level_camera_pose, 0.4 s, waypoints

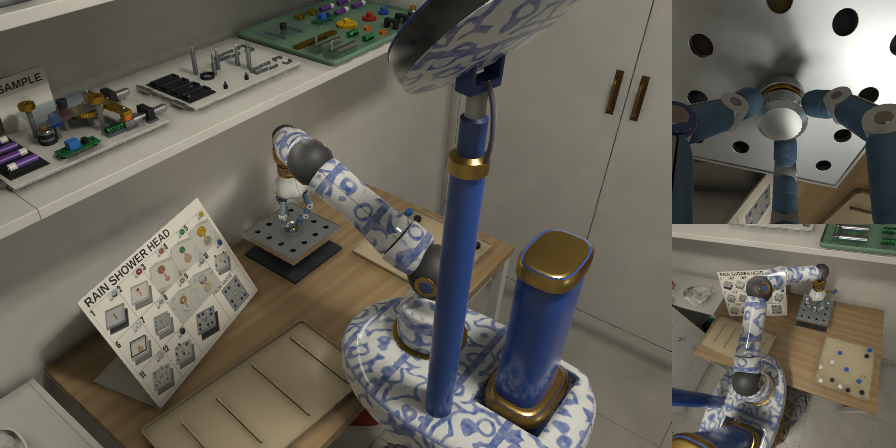R -142 996 1400, 0 100 0, 61 1 -79, 32, tips 0 -25 146, 19 12 146, -22 14 147. Base. Camera 1118, -1 59 81, 100 2 0
R465749600500600500561501421032t500500500i500500500m500500500 B500500500

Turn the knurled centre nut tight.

R465749600500600500596500472036t500497500i502502499m499500500
